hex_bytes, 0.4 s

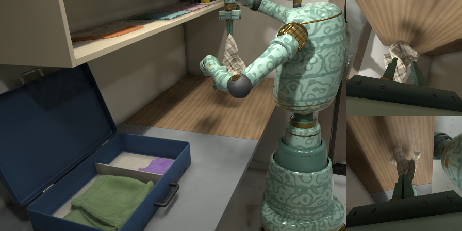R 280 337 1860, -4 99 -10, 92 -1 -40, 2. L 203 520 1680, 34 53 78, -92 0 40, 36. Base. Camera 748, -3 39 92, 100 9 0

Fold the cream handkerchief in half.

82F7F38097F17A0AACF3D7FB7FD802800800800AC9800800800
